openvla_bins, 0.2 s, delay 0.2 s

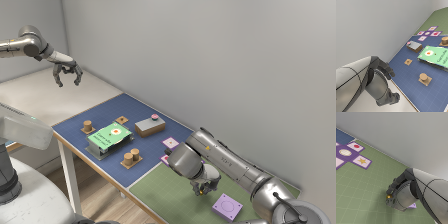R 115 269 942, -7 82 57, 86 -24 44, 9, tips 16 36 134, 26 61 136, 7 62 136, -11 44 67. L -424 -124 1172, -7 82 57, -87 23 -44, 47, tips 13 -19 134, 26 -82 135, 7 -82 135, -11 -44 71. Base. Camera 1614, 7 -82 -57

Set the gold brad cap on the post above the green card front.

106 104 132 129 123 125 0 128 129 127 128 128 128 128 128 128 128 128 127 128 128 128 128 128 128 115 128 128 128 128 128 128 128 128 128 128 128 128 128 128 128
